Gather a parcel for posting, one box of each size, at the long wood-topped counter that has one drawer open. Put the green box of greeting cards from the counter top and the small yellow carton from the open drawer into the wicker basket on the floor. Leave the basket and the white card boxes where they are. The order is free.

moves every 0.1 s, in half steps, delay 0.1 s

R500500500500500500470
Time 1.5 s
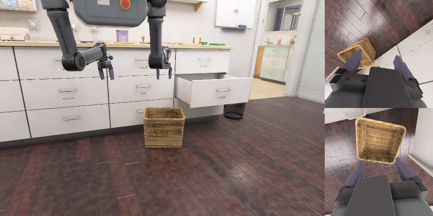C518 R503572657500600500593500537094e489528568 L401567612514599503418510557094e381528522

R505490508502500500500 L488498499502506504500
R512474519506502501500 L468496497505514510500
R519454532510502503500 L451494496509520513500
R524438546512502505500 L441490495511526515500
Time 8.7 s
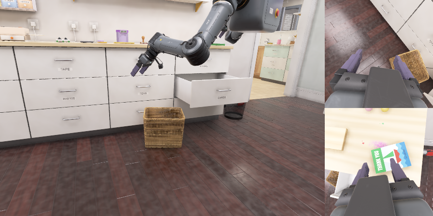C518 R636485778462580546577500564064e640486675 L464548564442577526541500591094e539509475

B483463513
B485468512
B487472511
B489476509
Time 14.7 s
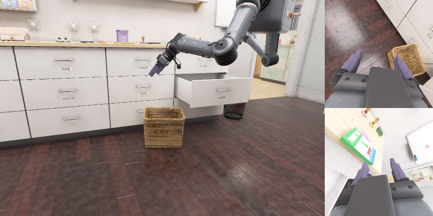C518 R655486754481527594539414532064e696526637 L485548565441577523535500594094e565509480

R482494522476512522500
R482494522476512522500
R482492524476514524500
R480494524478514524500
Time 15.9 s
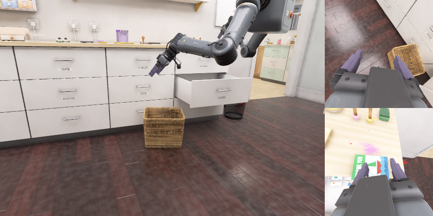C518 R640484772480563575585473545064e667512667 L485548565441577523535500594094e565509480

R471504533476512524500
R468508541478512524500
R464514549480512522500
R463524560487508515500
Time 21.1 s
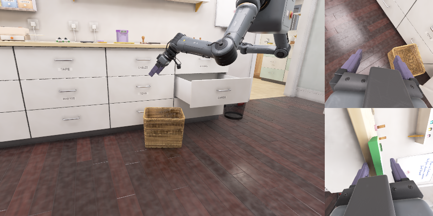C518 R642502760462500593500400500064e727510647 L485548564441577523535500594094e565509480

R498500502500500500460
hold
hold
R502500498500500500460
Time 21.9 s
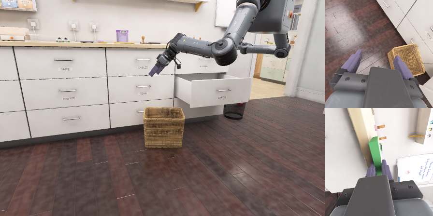C518 R641502760462500593500400500020e727510647 L485548564441577523535500594094e565509480

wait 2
R503482494 L514502519500496498490
R507464483498500500500 L528506540499492494500
R515458469492500497500 L544512562499488490500
R524462454488500495500 L553514578499484488500
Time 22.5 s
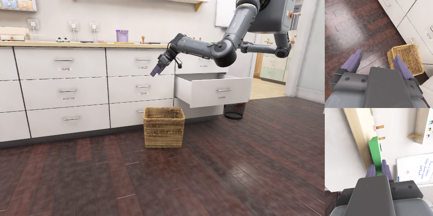C518 R642497757463502593499400502019e730507646 L489549570442579520531499595094e567515489

R528470433481500492500 L560514583499482488500
R529478417475500490500 L560514583497482488500
R516502414473498488500 L559514581497482488500
R499530422471494487500e537464489 L560514583499480486500
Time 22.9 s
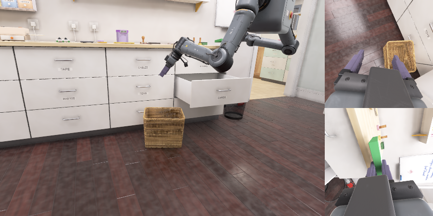C518 R648492741463520591493402518019e741501639 L502552588448584511518498598084e569522507

R480558437471494485500e521472508 L560514585499482486500
R467578449473492484500e502486520 L560514589499482488500
R458588454473492486500e490498527 L558514587499482488500
R456590454473492486500 L558514583499482488500
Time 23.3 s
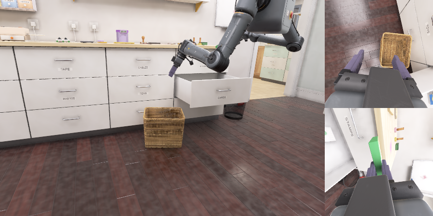C518 R643506727462543582481410538019e743497642 L516556607455589503503498600084e570523526

R458590454473492486500 L559512581499482488500
R460590453473492486500 L557512577499484488500
R460590453473492486500 L546510564501488490500
R460590453473490486500 L532506545501490492500
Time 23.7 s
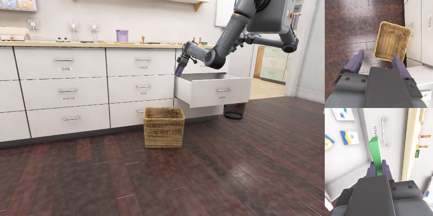C518 R634525717464562569469422554019e735503648 L529558624463593497490500599084e571521542

R460588451475492486500 L516504521
R462582453477492486500
R471564462481494490500
R480544474485496493500 L500500500
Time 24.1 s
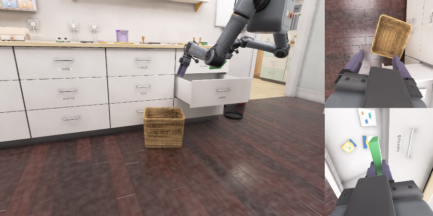C518 R625544708467577554459437565019e722513647 L532559628466594496487500599084e572520545

R491522489492498497500
R498506498
hold
hold
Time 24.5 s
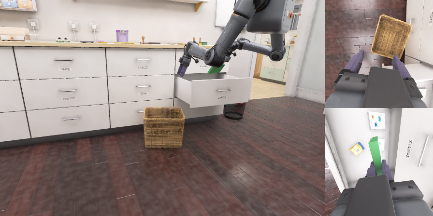C518 R623548705468581550457441568019e718515646 L532559629466594496487500599084e572520545

hold
hold
L498500500
hold
hold
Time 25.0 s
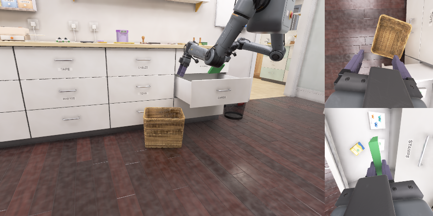C518 R623548705468581550457441568019e718515646 L532559628466594496487500599084e572520545

hold
B500500497
B501497489
B502494478
B503490467
B504487456
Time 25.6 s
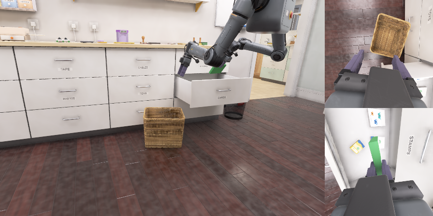C518 R630548707470581551460441570019e724515644 L535559635466594497492500600084e572520552

B504484447
B505482439
B505480432
B505479428
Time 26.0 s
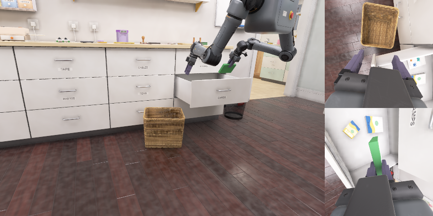C518 R659548716480581555472441576019e742515636 L553559661466594503509500600084e575520574

B506478425
B506477424
B505477424
B505479426
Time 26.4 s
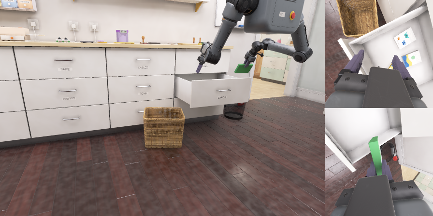C518 R700548719493581559491441580019e761515622 L583559690467594511531500595084e585520600

B505480431
B505482437
B504484444
L498500500500500500500 B504486453
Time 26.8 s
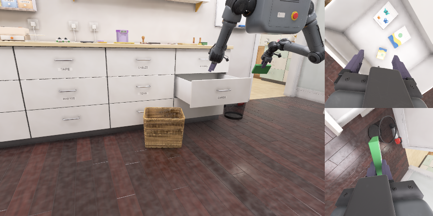C518 R735548713505581559508441580019e774515606 L616559709471594518550500586084e598520620

B503489463
B502492474
B501496485
L494500499
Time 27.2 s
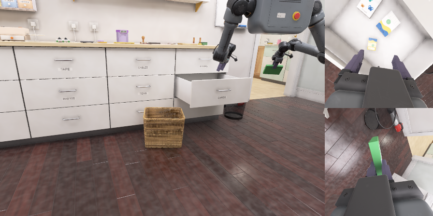C518 R753548707511581558516441579019e780515599 L634559716472594520559500581084e605520628

hold
hold
hold
hold
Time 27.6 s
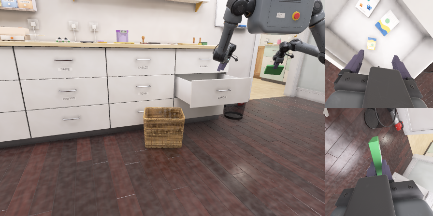C518 R752548707511581558516441579019e779515599 L633559716472594520559500581084e604520628

hold
hold
R498500500
hold
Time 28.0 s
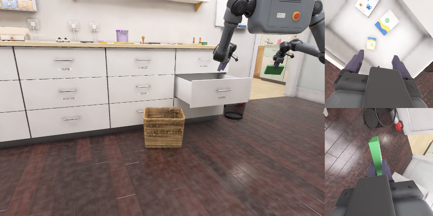C518 R752548707511581558516441579019e779515599 L633559716473594521559500580084e604520628

hold
L498518500
L492540499
L488562499
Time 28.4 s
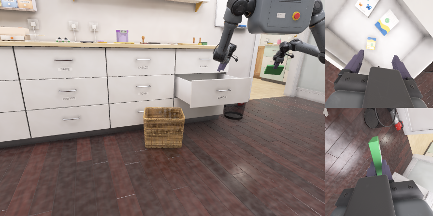C518 R753548707512581558516441579019e779515599 L633562716473594520559500581084e603520627

L486578499
L484586499
L486590499500498500500
L484590499
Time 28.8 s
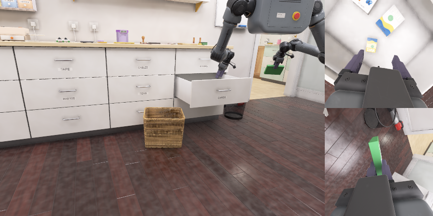C518 R752548707512581558516441579019e779515599 L629580716472594520559500581084e599519628

L484588499
L486588499
L488580499
L490562499
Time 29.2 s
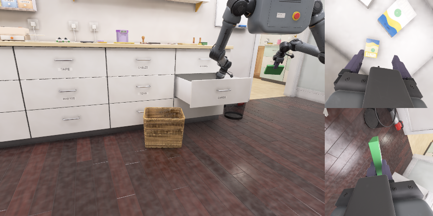C518 R752548707512581558516441579019e779515599 L626600715472594520558501581084e600518631

L494544499
L496522500
L498506500
hold
